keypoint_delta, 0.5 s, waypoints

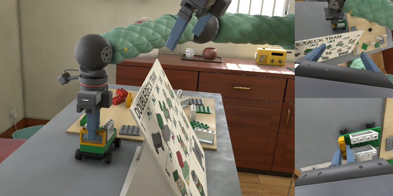R -119 358 816, 0 100 0, 17 0 99, 14. L 87 92 750, -32 87 38, 54 -16 83, 110. Base. Camera 440, 2 30 95, 100 -5 0

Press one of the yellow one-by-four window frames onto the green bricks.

R500500499498500490502500512
